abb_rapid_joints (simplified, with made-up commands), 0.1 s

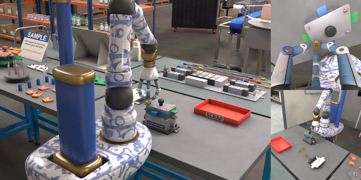R joints -47 6 -33 129 4 45 154, 373 86 159, 0 -1 -100, -80 -60 0, 34, tips 0 -25 147, 22 13 147, -22 12 147. Torso joints 579. Base. Camera -877 -813 784, 73 57 -36, 62 -79 1
MoveAbsJ [-46.8,6.2,-32.8,129.2,4.2,45.5,154.3], v10, fine, tool0;
g_MoveTo 34.2;
Set_thumb [0.0,-25.4,146.9];
Set_index [21.8,12.5,147.0];
Set_middle [-21.6,12.3,146.9];
Set_torso [578.7];
Set_base [0.0,0.0,0.0];

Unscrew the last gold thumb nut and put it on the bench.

MoveAbsJ [-47.2,6.6,-33.3,129.5,4.6,44.9,160.5], v20, fine, tool0;
g_MoveTo 34.4;
Set_thumb [0.0,-25.6,146.9];
Set_index [21.7,12.5,147.0];
Set_middle [-21.6,12.4,146.9];
Set_base [-0.1,0.1,0.0];
